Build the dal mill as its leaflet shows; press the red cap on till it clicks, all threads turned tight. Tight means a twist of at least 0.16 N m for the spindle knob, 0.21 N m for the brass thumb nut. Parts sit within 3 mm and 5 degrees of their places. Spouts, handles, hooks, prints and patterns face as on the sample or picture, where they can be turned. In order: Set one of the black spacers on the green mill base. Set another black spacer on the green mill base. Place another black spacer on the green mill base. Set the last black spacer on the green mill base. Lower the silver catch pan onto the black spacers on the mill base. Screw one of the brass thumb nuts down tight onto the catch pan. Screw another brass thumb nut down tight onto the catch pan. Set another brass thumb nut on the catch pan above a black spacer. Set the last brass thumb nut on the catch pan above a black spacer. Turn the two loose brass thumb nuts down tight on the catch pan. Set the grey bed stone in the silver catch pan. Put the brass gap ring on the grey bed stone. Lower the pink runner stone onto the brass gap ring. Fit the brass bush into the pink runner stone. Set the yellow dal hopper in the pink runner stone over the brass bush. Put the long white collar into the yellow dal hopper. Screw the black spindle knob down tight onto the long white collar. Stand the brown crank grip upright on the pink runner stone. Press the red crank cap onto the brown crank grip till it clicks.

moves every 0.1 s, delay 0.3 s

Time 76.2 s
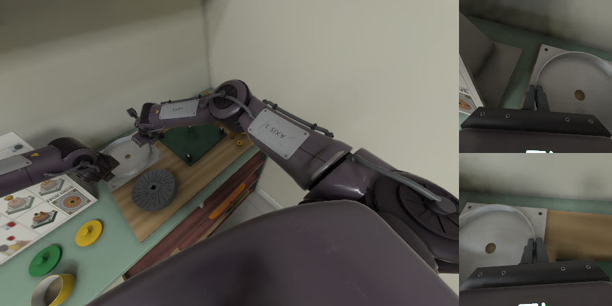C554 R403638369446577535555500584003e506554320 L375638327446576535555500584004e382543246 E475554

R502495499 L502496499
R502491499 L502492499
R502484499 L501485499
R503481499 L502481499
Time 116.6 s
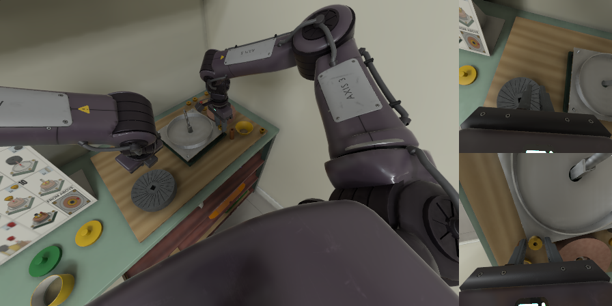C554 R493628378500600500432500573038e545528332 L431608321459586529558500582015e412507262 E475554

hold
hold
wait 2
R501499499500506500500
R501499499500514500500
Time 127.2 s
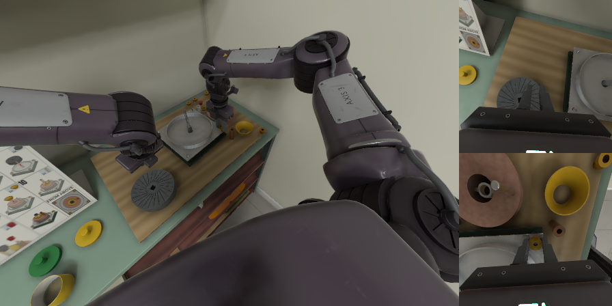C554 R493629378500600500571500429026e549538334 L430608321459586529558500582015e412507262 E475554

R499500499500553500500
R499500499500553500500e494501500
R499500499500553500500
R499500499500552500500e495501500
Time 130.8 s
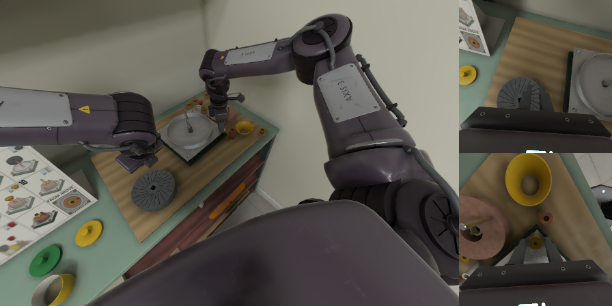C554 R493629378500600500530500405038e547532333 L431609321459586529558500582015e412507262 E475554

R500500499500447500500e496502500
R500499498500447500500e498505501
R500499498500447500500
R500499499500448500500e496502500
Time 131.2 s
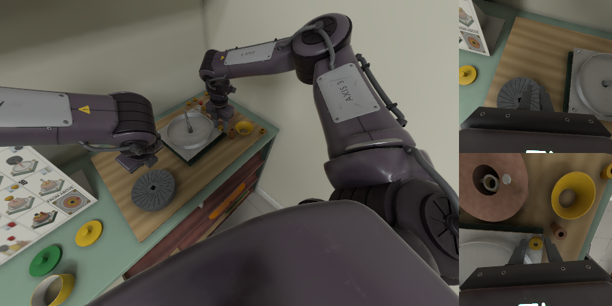C554 R493629378500600500590500456038e546532333 L431609321459587529558500582015e412507262 E475554

R500499498500448500500e498505501
R501499498500447500500
R500499499500447500500e495502500
R500499499500447500500e497506501
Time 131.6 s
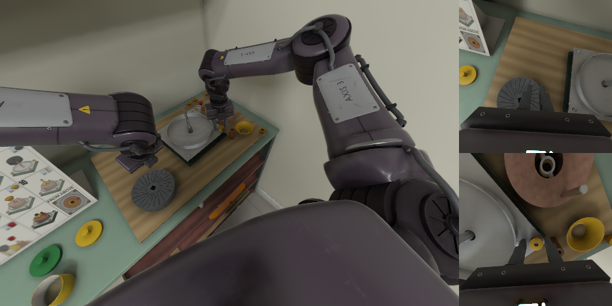C554 R492629378500600500594500535038e546532333 L431609321459586529558500582015e412507263 E475554

R501499498500447500500
R500499499500448500500e497499499
R500499498500448500500e497505501
R500499498500447500500e497504501
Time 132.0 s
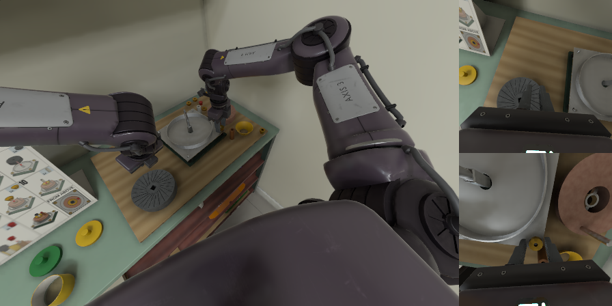C554 R493629378500600500529500596038e547532333 L431609321459587529558500582015e412507262 E475554

R500499499500447500500e496501500
R500499499500448500462
R500499499500461500500
R500499498500477500500
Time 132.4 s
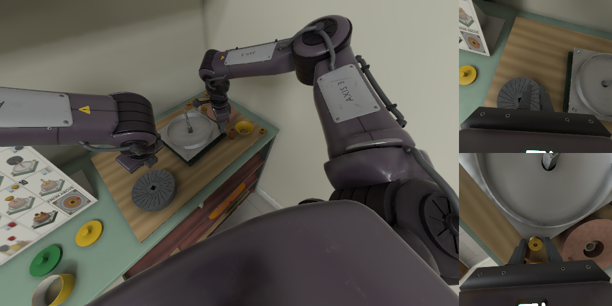C554 R492629378500600500459500591038e547532333 L431609321459586529558500582015e412507263 E475554

R500499498500489500500
R499499499
hold
hold
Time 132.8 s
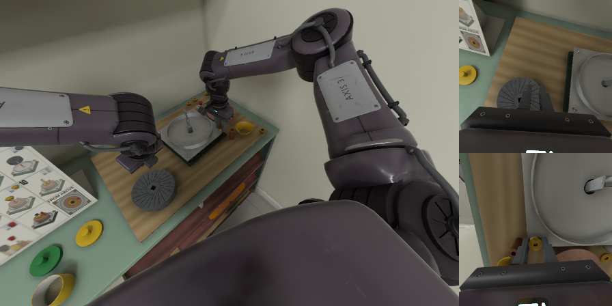C554 R493629378500600500420500560026e546530332 L431609321459586529558500582015e412507263 E475554

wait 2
R500499499500506500500
R500499499500515500500
R499499499500531500500
R499499499500546500500
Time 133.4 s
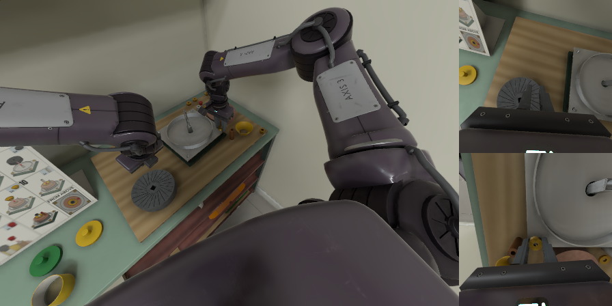C554 R493629378500600500421500562026e546530332 L431609321459586529558500582015e412507263 E475554

R499499499500552500500
R499499499500553500500
R500499499500554500500
R500499499500554500500
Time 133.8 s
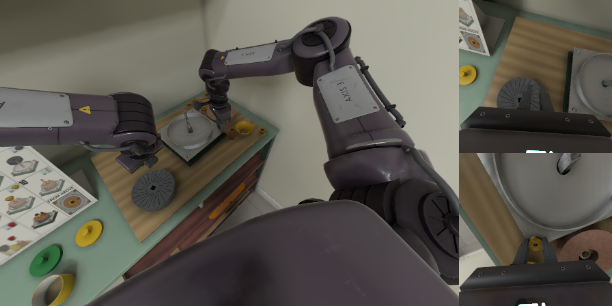C554 R492629378500600500462500592026e547533333 L430609321459586529558500582015e412507263 E475554

R500499499500553500500e498504500
R500499498501553500500
R499499498501553500500e497502500
R500499498500495500500e495501500
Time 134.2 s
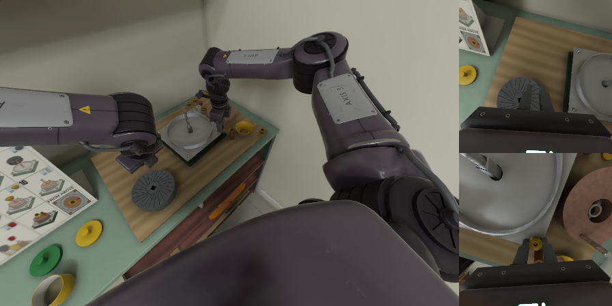C554 R493629378500600500541500591026e549538334 L431609321459586529558500582015e412507263 E475554

hold
hold
hold
hold
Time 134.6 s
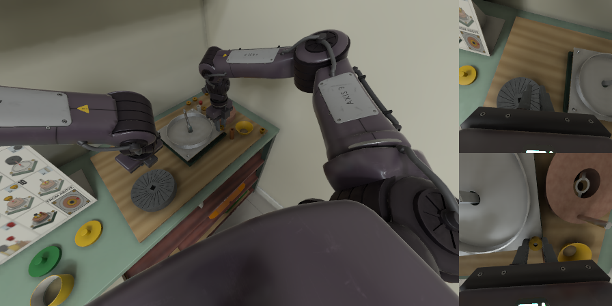C554 R493629378500600500563500578026e549537334 L431608321459586529558500582015e412507262 E475554

R500499498500508500500
R500499498500515500500
R500499498500512500500
hold
hold
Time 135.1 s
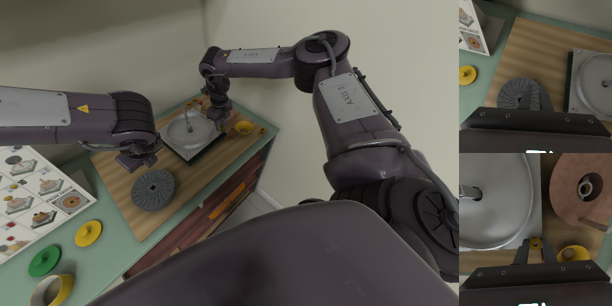C554 R493629378500600500568500574026e549538334 L431608321459586529558500582015e412507262 E475554

R500499498500502500514
hold
hold
hold
hold
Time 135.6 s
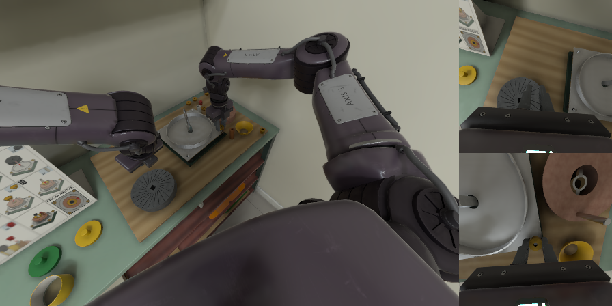C554 R493629378500600500572500569026e549538334 L431608321459586529558500582015e412507262 E475554

hold
hold
hold
R500493499
R501486499e496489498
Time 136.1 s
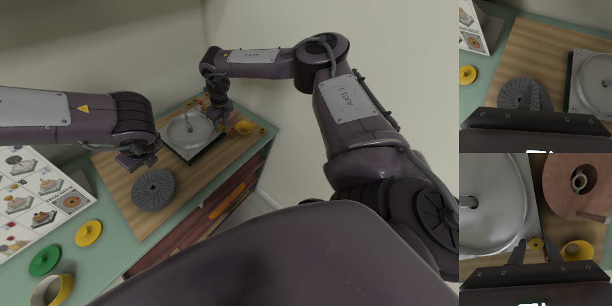C554 R493629378500600500573500568040e549538334 L431608321459586529558500582015e412507262 E475554

R505476504e495483497
R509468510e495478495
R516465519e493478494
R522466526
R523471527
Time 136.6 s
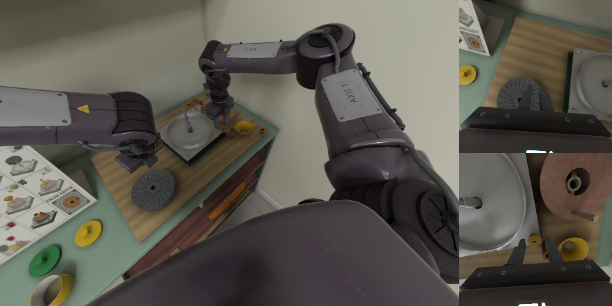C554 R494621380500600500573500568040e549531333 L431608321459586529558500582015e412507262 E475554

R520476524
R515483516
R508489509
R504495503
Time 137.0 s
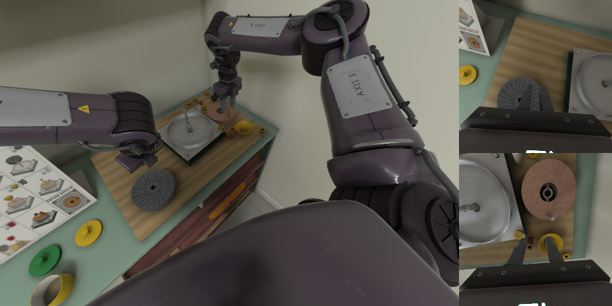C554 R502609390500600500573500568040e548526331 L431608321459586529558500582015e412507262 E475554

hold
hold
hold
hold
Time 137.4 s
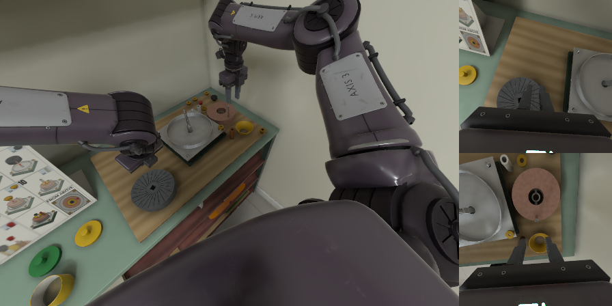C554 R507604396500600500573500568040e544525331 L431608321459586529558500582015e412507262 E475554

R500499497
R500499496
hold
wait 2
B500498503
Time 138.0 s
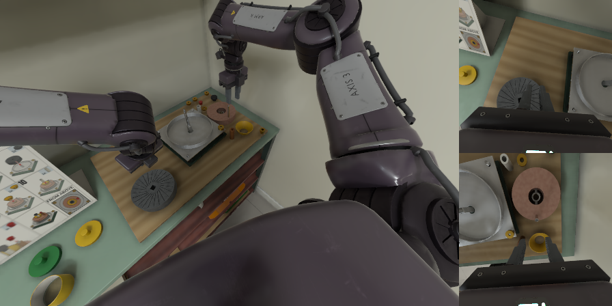C554 R507604395500600500573500568040e545525331 L431608321459586529558500582015e412507262 E475554

B501494513
B502488527
B503481540
B504475551
B504471561
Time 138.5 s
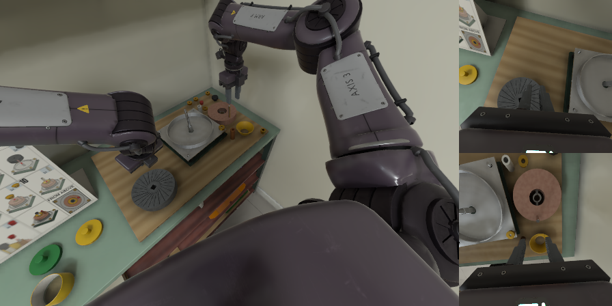C554 R507603396500600500573500568040e544525332 L431608321459586529558500582015e412507262 E475554

B505468567
B506467570
B506466571
B506467569
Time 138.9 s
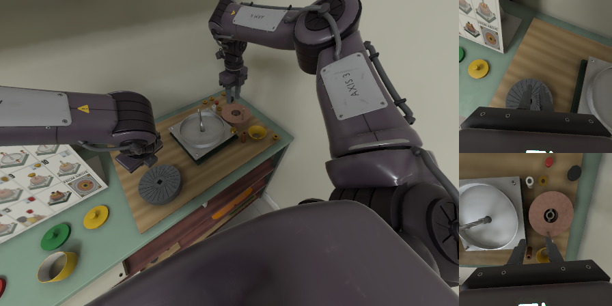C554 R507604396500600500573500568040e543525333 L431608321459587529558500582015e412507261 E475554

B506470565
B505474557
B503478547
B502483535
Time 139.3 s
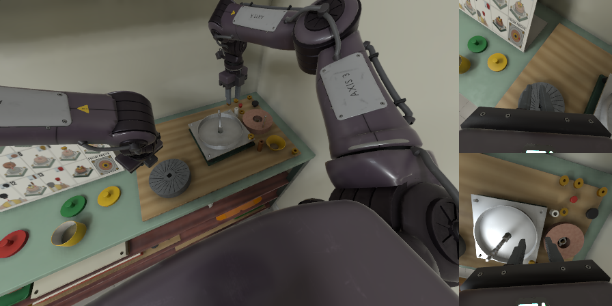C554 R506604396500600500573500568040e544525331 L430608321459586529558500582015e412507262 E475554

B501490522
B501496509
hold
hold
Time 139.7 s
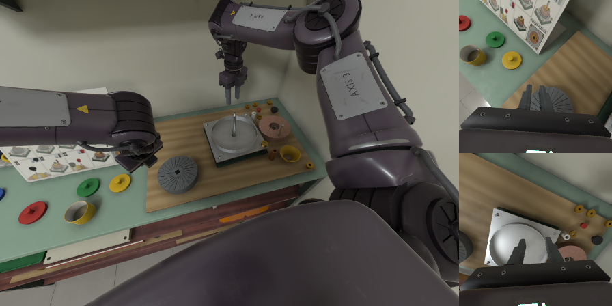C554 R506604395500600500573500568040e544525330 L430608321459587529558500582015e411507262 E475554

hold
hold
R501500498
hold
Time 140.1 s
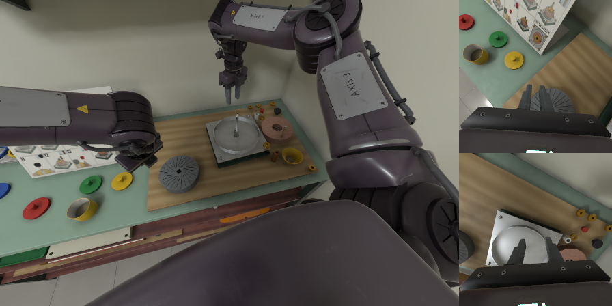C554 R507604395500600500573500568040e545525331 L431608321459587529558500582015e412507262 E475554

hold
hold
R502502501501502501497
R506505506503504503500
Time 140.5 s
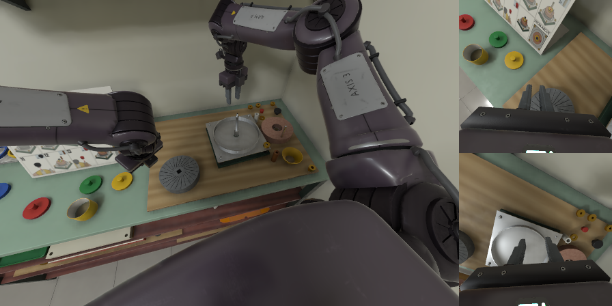C554 R507604396500600500573500568040e545525331 L431608321459586529558500582015e412507262 E475554

R512511513506508505500
R517517520508511506500
R520520524509512507500
R520520526511513507500
R520519526512514506500
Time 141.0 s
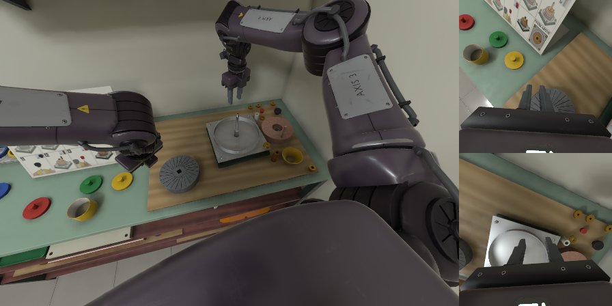C554 R510608401495600507579500561039e554528332 L431608321459587529558500582015e412507262 E475554

R521519526512514506500
R521519526512514505500
R521519527512514504500
R520518526512513504500
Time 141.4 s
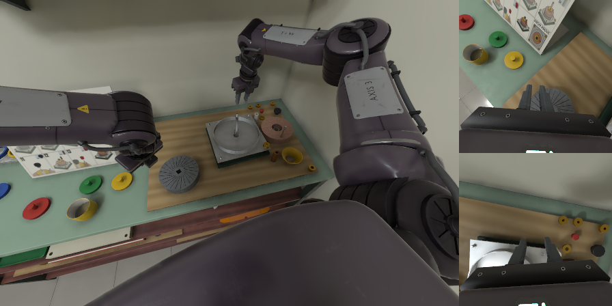C554 R518616411489597522589500546037e563533332 L430608321459586529558500582015e411507262 E475554

R519516523511511503500
R514511516508508502500
R509506509505506501500
hold
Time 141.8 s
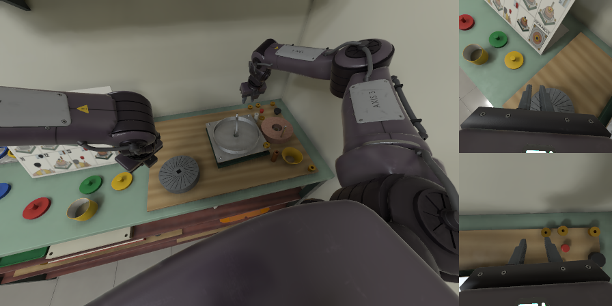C554 R528625424489591541597500526037e571541332 L430608321459586529558500582015e411507262 E475554

hold
R499498498
hold
hold
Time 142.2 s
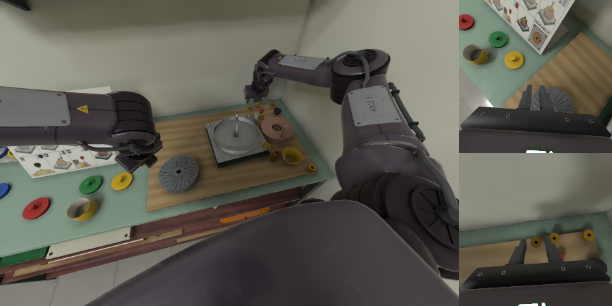C554 R532629429492587549599500517037e572544332 L430608321459586529558500582015e411507262 E475554

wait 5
R499498499
hold
hold
hold
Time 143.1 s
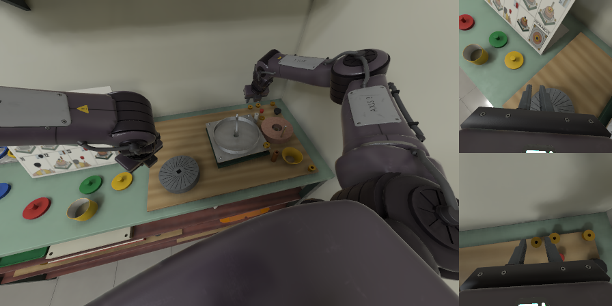C554 R532629429492587549599500517037e572544332 L430608321459586529558500582015e411507262 E475554

R500499498501500500500
hold
hold
hold
hold
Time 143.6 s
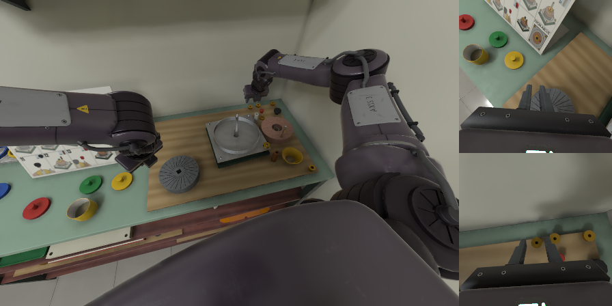C554 R532629429492587549599500517037e572544332 L430608321459586529558500582015e411507262 E475554

hold
R500498498
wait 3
R500503498
R500508498
R500516498
R500520498
R500517499
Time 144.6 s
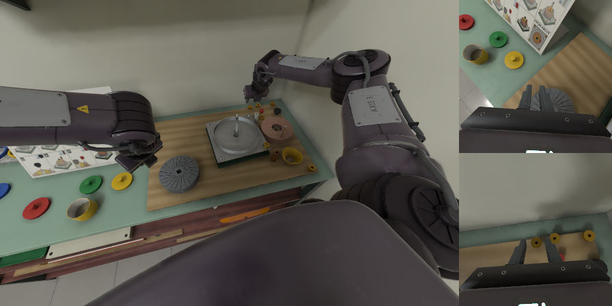C554 R532629429492586550599500517037e572545332 L430608321459586529558500582015e411507262 E475554

R500510499
R500504498
hold
R499498498
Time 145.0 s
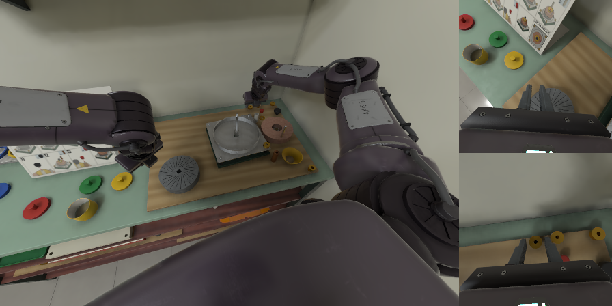C554 R532638429492587549598500517037e570549332 L430608321459586529558500582015e411507262 E475554

R499498498500500500463
hold
hold
R500499498
hold
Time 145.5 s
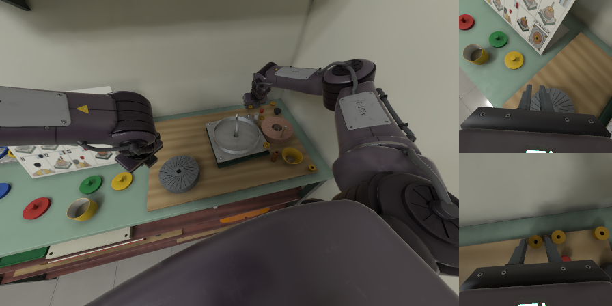C554 R532639429492587549598500517037e570549332 L430608321459586529558500582015e411507262 E475554

hold
hold
hold
hold
hold
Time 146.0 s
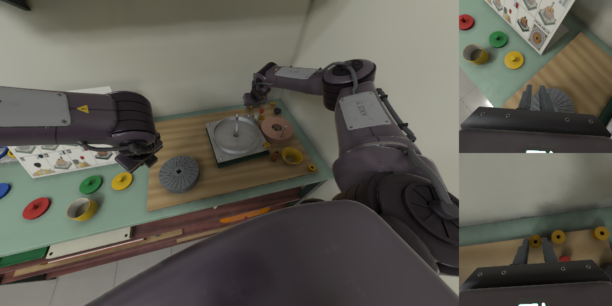C554 R532639429492587549598500517026e570549332 L430608321459586529558500582015e411507262 E475554

R500492498
R499485498500502500500
R494475494500505500500
R488468487500507500500
R479466480500509500500e495482500
R471469474500509500500e489483502
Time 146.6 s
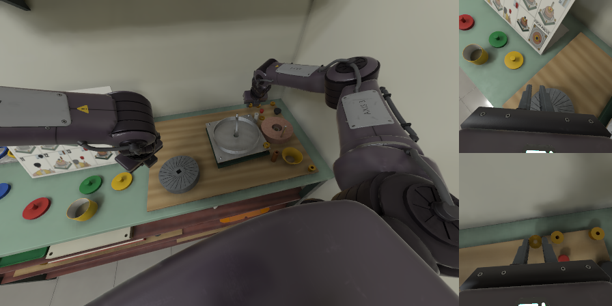C554 R532635429493587549599500515026e571548332 L430608321459586529558500582015e411507262 E475554

R465475470500509500500e484486503
R463482468500510500500e480492504
R462488467500510499500e474496505
R462493466499510499500e469498505
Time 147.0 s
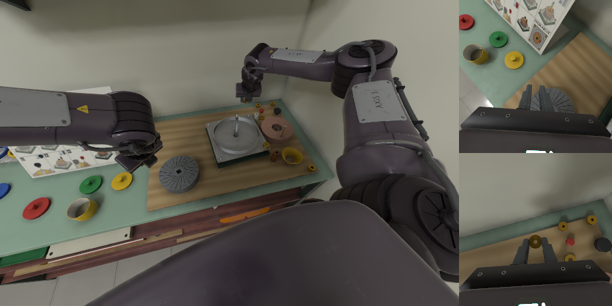C554 R519620418500586550600501500026e570539332 L430608321459586529558500582015e411507262 E475554

R461498466500510500500e466499504
R460501466500510500500
R461503466500510500500
R461504466500509500500e455497498
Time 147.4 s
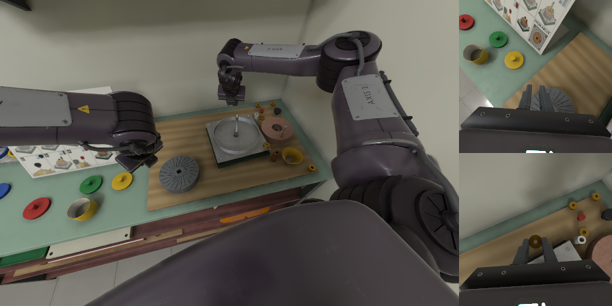C554 R504617406507587550599500486026e562537333 L430608321459586529558500582015e412507262 E475554

R465505469500508500500e454490494
R470504473500507500500e458495493
R479504480500505500500e471500494
R488502488500503500500e481500495
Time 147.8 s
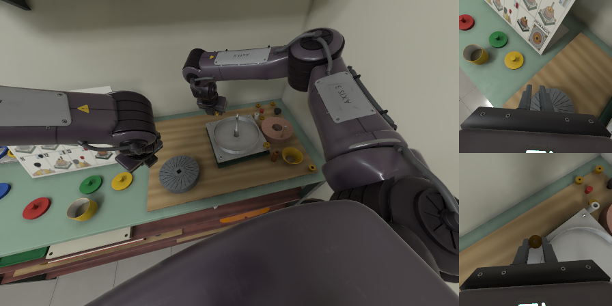C554 R487619392514586548596500473026e545536334 L431608321459586529558500582015e412507262 E475554

R496500495e490500497
R500500498
R501499499500500501500
hold
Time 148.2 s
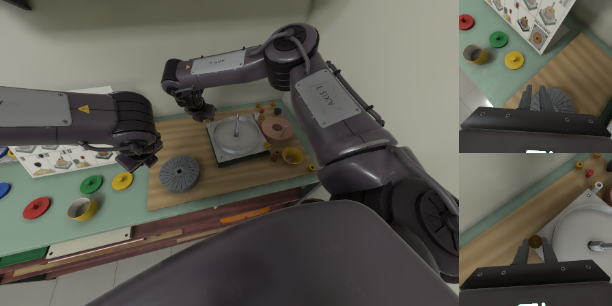C554 R479620385518586547594500466026e532534331 L431608321459587529558500582015e412507262 E475554

hold
hold
hold
hold
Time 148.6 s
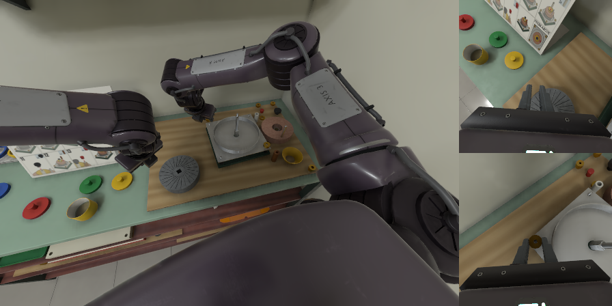C554 R479620385517587547594500466026e533534331 L431608321459586529558500582015e412506262 E475554

R501500500
hold
R501499499
hold
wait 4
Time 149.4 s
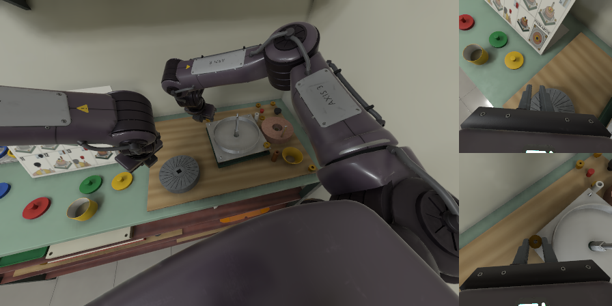C554 R479620385517587547594500466026e533534331 L431608321459587529558500582015e412507262 E475554

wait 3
R500502498
R500504498
R500505498
R500504499
R500504499
R501503499
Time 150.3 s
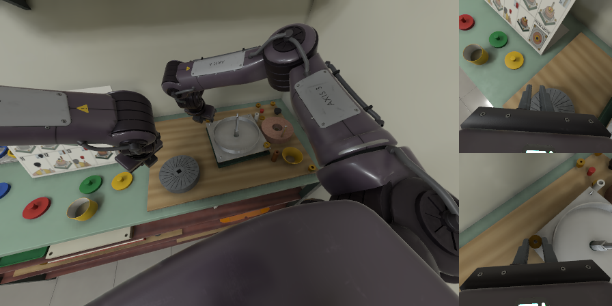C554 R479622385517587547594500466026e532535331 L431608321459587529558500582015e412507262 E475554

R501503499
R501504499
R500504498
R500502499
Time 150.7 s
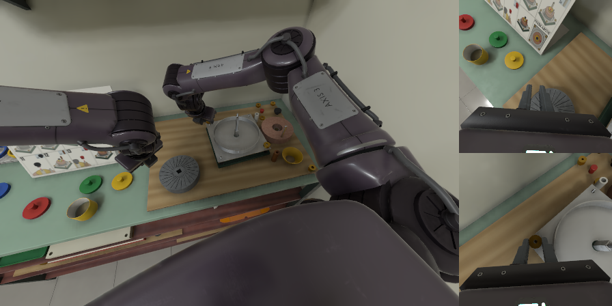C554 R479624385517587547594500466026e532536331 L431608321459587529558500582015e412507262 E475554

R500501499
hold
hold
R500499499500500500514
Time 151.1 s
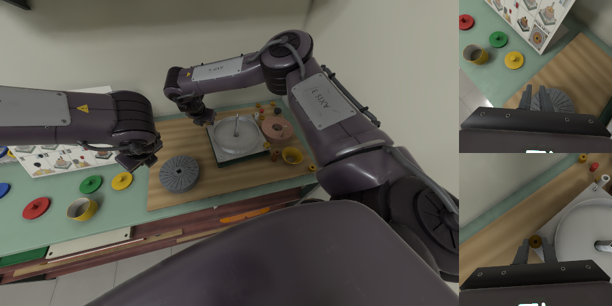C554 R479626385517587547594500466026e531537331 L431608321459587529558500582015e412507262 E475554

hold
hold
hold
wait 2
R501499498498500501500
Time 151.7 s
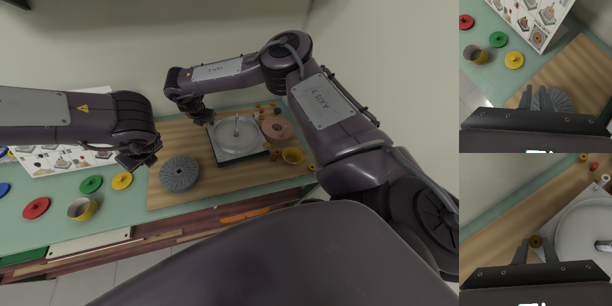C554 R479626385517587547594500466037e531537332 L431608321459586529558500582015e412507262 E475554

R501499499495500502500
R501500500492500503500
R501501499487500505500
R501501499484500506500
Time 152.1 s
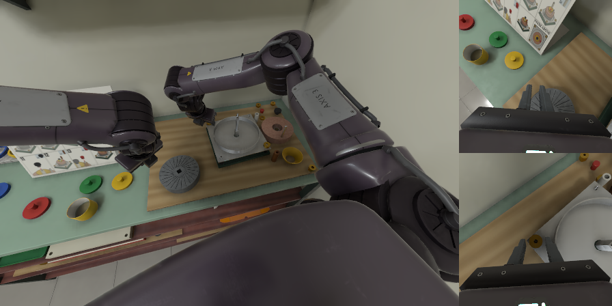C554 R479626385516588545594500466040e532537332 L431608321459587529558500582015e412507262 E475554

R501501499484500505500
R501501499484500505500e490503498
R500501498483500506500
R500499498486500505500
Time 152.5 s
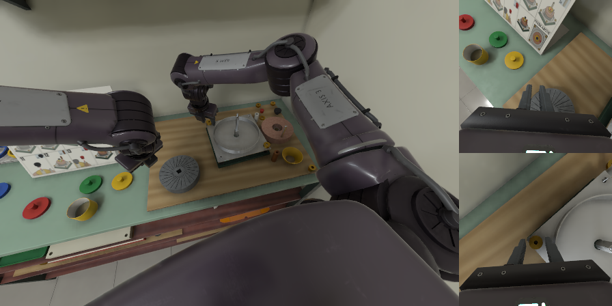C554 R479626385509596526594500466040e534538332 L431608321459586529558500582015e412507262 E475554

R501500498490500504500
R500499498494500503500
R501499498
hold
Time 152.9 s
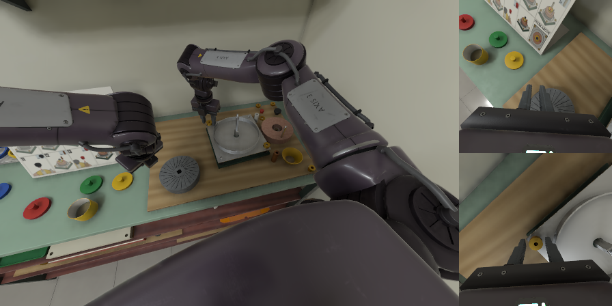C554 R479628385501600502594500466040e529541331 L431609321459587529558500582015e412507262 E475554

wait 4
R501500497
hold
hold
hold
